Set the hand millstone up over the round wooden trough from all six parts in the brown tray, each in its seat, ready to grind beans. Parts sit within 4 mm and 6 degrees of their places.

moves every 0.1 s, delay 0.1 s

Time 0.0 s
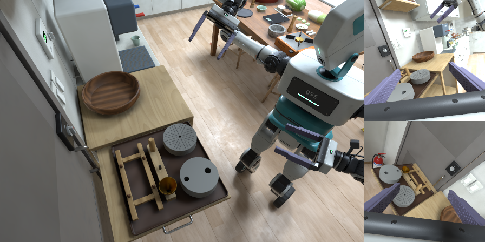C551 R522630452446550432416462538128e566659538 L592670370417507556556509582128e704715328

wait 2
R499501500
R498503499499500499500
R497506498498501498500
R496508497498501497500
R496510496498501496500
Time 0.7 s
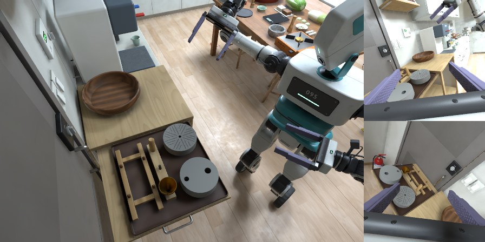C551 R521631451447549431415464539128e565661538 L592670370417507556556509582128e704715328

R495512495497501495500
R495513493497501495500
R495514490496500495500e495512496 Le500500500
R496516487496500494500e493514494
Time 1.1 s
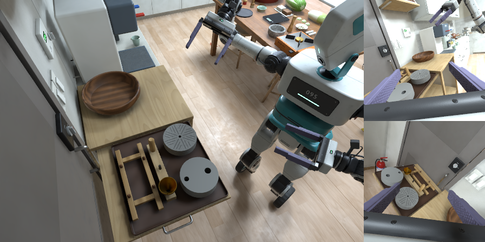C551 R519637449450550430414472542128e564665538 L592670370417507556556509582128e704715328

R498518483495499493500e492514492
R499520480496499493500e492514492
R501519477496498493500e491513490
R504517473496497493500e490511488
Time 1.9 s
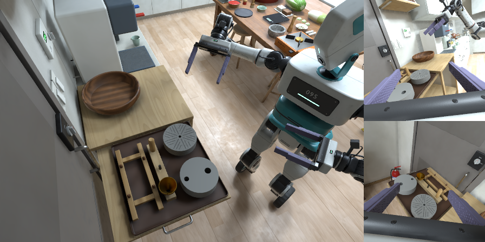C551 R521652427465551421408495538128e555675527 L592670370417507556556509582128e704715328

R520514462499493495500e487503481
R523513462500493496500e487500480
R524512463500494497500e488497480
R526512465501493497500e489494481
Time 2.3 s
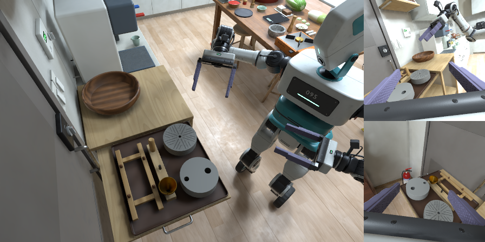C551 R530658411477553418404502529128e549675518 L592670370417507556556509582128e704715328

R527511468501493498500e490494482
R527511471502494499500e491492484
R526511474502494500500e492491483
R525511477503494500500e493489486
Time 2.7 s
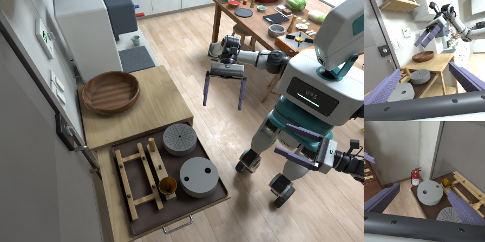C551 R543664395486556418402503518128e545671510 L592670370417507556556509582128e704715328

R523511480503495500500e494488487
R521510484503496501500e495489488
R518509487502496501500e496492490
R515508489502497501500e496493492
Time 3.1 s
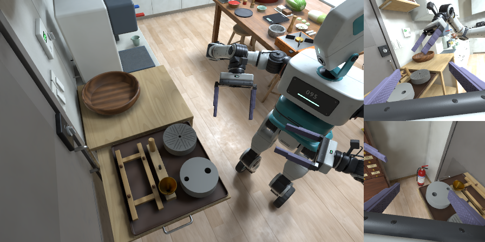C551 R551668388491559420401501513128e543667504 L592670370417507556556509582128e704715328

R512507492502498500500e499492492
R509505494502498500500e499492495
R506504496
R503502498
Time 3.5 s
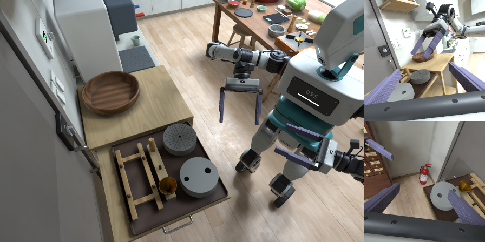C551 R556671385493561421400500510128e542664502 L592670370417507556556509582128e704715328

hold
R500500501500500501500
R500500500
hold
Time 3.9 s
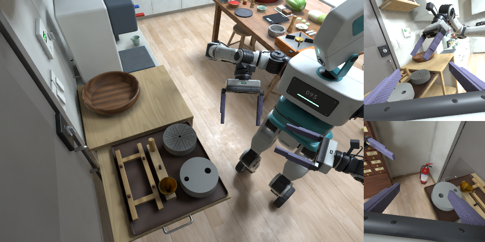C551 R556671385492561421400500509128e542664502 L592670370417507556557509582128e704715328

hold
B500500497
B499500492
B499500485
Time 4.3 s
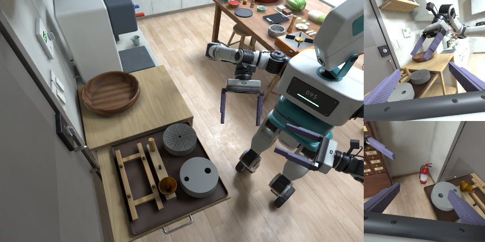C551 R556671385492561421401500510128e543664503 L592670370418507557557509582128e703715328

B499500479
R500500501 B499500473
B498500467
R500500501 L500500501 B498500462
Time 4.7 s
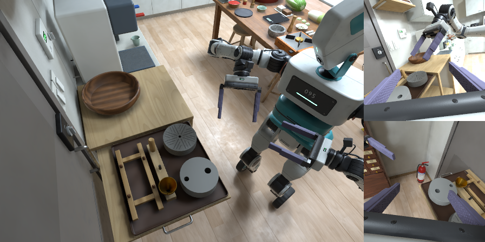C551 R553671393486561422401500517128e548664513 L588670375422507562563509577128e694715326

B497500457
B497500451
B497500446
R500500501 B497500442
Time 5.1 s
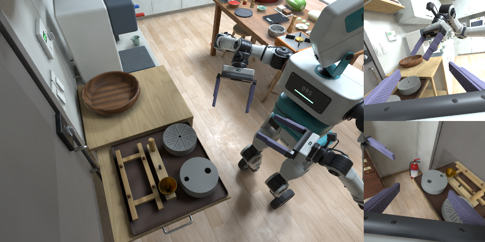C551 R548671410476561425405500530128e561664530 L580670388431507572573509568128e678715323

L499500500 B496500437
B496501433
B496501430
B496500427
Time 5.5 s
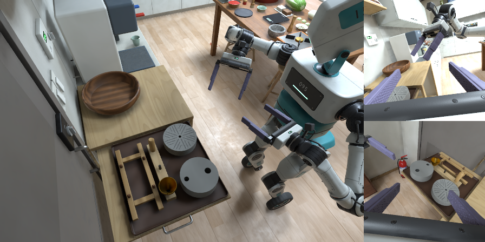C551 R546671438460561432414500551128e582664550 L572670409449507586586509550128e655715324

L500500500 B495500423
B495500421
B495500419
R500500500 B495500417
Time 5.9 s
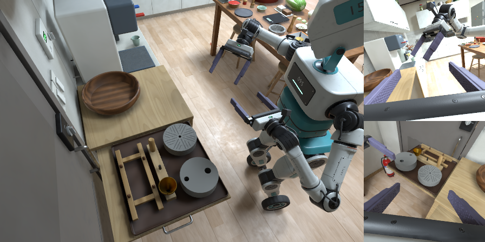C551 R550671467445561443428500570128e612664568 L568670433471507595595509528128e629715331

B495501416
B495501415
B495501415
B495500415
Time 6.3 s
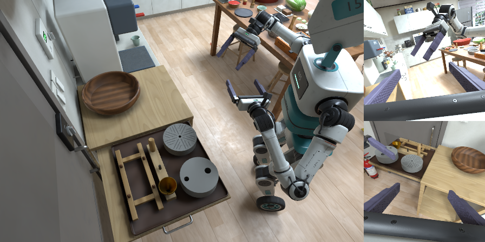C551 R560671494433561457446500584128e648664578 L570670456493507600599509506128e604715344

B495500416
B495500417
B495501418
B496501420
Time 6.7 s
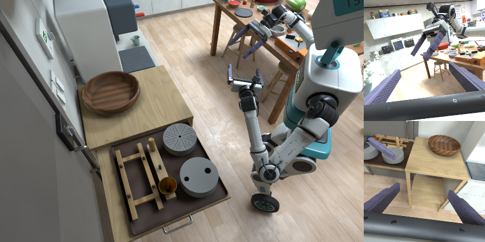C551 R579671520425561476469500595128e685664579 L579670481519507598598509481128e583715364

B496500423
B496500425
B496500428
B496500432
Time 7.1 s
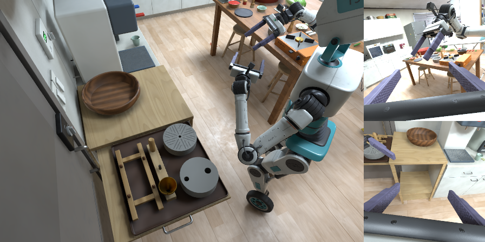C551 R604671541421561496495500600128e717664572 L594670503543507590589509456128e569715386

B496500436
B496500440
B497500444
R499500500 B497501449
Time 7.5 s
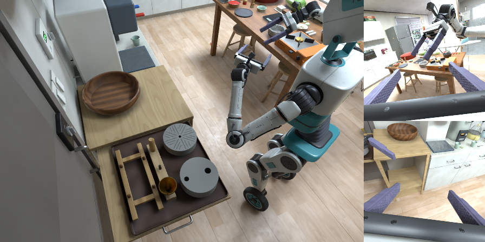C551 R622671550421561509511500599128e742664561 L606670514558507582581509442128e562715405

B497501454
L499500499 B497500460
B498500466
R500500500 B499500471
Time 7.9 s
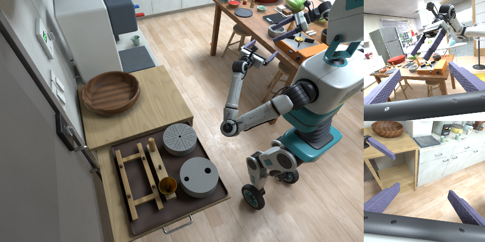C551 R637671555423561519524500597128e757664551 L617670522568507573573509432128e559715419

B499500477
B499500483
R499500499 L500500499 B499500489
B500500494
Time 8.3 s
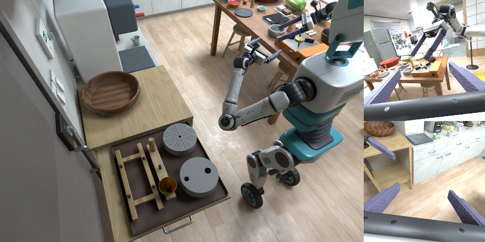C551 R645671557425561524531500595128e763664546 L623670525572507569568509427128e558715425

L499500500 B507500499
B520500501
B536500501
B548500500
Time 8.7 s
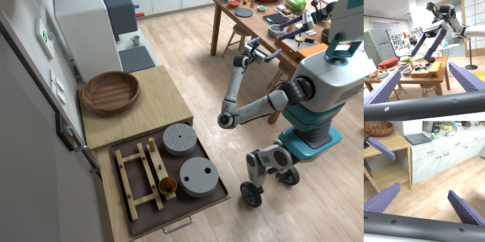C551 R643671561425561525531499595128e759664553 L620670530573507568568509427128e554715432

B552500500
B548500500
B539500500
B525500500
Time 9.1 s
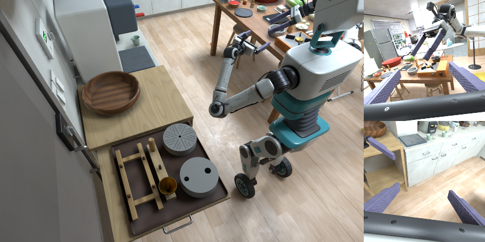C551 R633671581425561524531500595128e749664571 L610670550573507568568509427128e545715451

R501499499 B509500501
R501499498500500500500 B502500505
B505500513
B512500522
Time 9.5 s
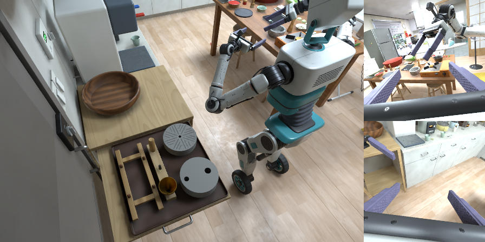C551 R630671585425561524530500595128e746664576 L608670552572507569568509428128e544715452

B518500530
R499500500 L499500500 B522501538
B526501545
B530501552
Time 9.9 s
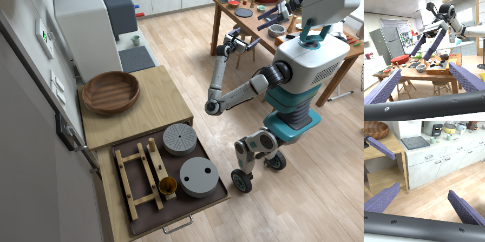C551 R614671588423561516520500598128e728664592 L595670554565507576575509435128e541715446

B533502558
R499500501 B536502564
L499500499 B539502569
B542503573
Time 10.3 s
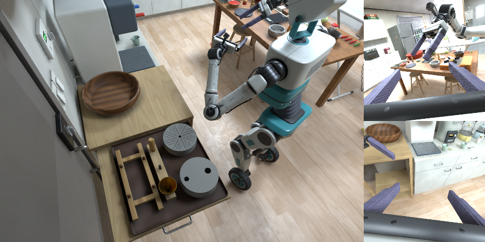C551 R585671589421562502502500600128e695664616 L572670552550507586586509450128e539715436

R499501500 B544503577
R499500499500499500500 B545503580
B546504581
B546504582
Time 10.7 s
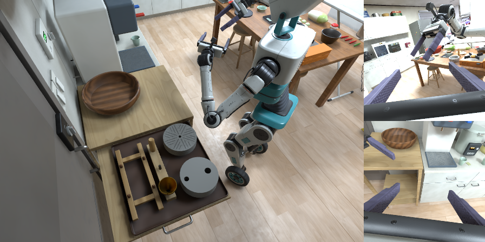C551 R547671584423562482477500597128e647664635 L544670545528507596595509471128e539715424

B546504582
R500500499 B546503582
B545503580
B544503578
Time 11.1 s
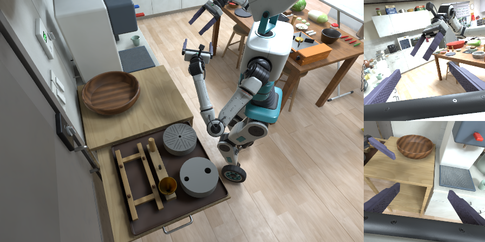C551 R510671568430562464454500589128e594664643 L517670529503507600600509496128e542715411

B542503574
B540503570
B537502565
B534502560
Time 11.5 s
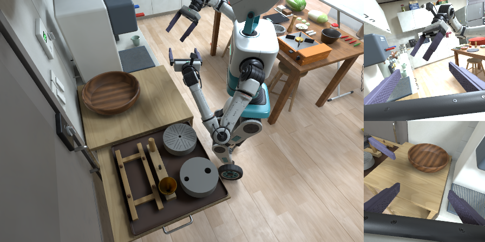C551 R481671546440562449436500576128e549664638 L496670510481507598598509518128e547715401

B530502554
B526501547
R501500501 B522500540
L501500501 B519500532
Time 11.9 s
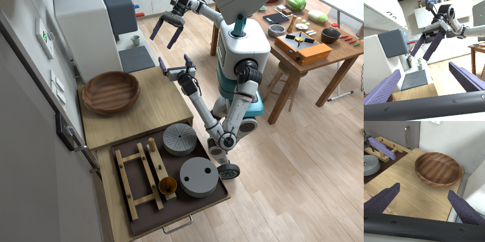C551 R465671527449562440424500565128e519664630 L485670494466507594594509533128e552715395

R501500501500501500500 B514501524
R500499500 L500500501 B509500516
R501499501 B504500508
hold
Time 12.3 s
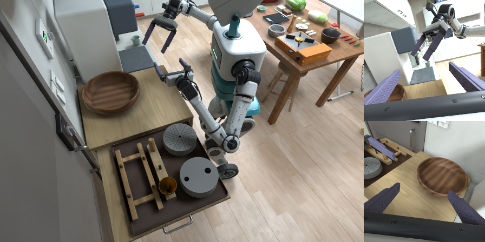C551 R458671519452562438421500561128e508664626 L481670487460507591592509539128e554715393

hold
hold
hold
R498501500500500500460 L496504492500499499460
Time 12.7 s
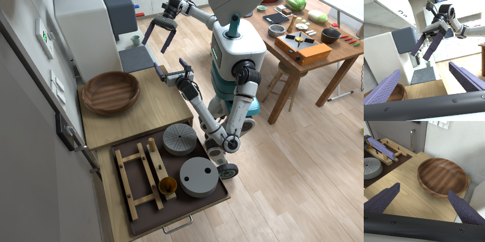C551 R459671520452562438421500561128e508664626 L481670487460507591592509539128e554715393

R497502500500500500460 L492508482499497498460
R496502499500501500460 L486514471498494496460
R495502499 L482517462498492494500
R493503499500501500469 L479521456498490492460
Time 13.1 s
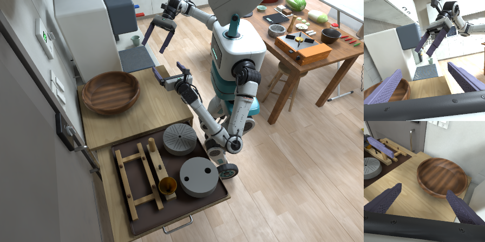C551 R457672519452562438421500562098e508664626 L476675478455510589589506545100e560714390

R492504499 L478523453497489491461
R491505499501501500500 L478523452496487490500
R490505498 L478522453496486489500
R489505498500502499500 L479521455496485488500
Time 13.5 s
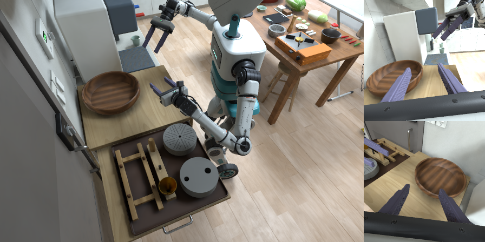C551 R453673519451562439422500562078e506665624 L467684458442521579580496560051e567709384

R488505499 L480521457496485488500
R487506499500502500500 L482520460496485489500
R486506498 L483519462496485489500e503484491
R485507497500502500500 L485517463496484488500e500484492
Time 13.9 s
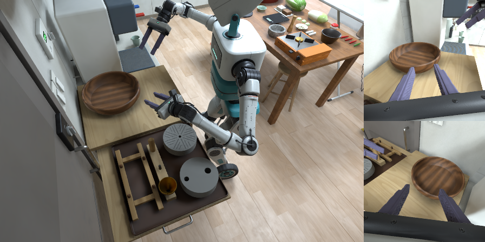C551 R447676518450562440424500564078e504666622 L457694438431538561561487578050e570701380

R485507498501502500500 L486516465496484488500
R485507498501502500500 L487516467496485488500
R485507498500502500500 L487516467496485489500
R485507498500503500500 L488515468496485489500
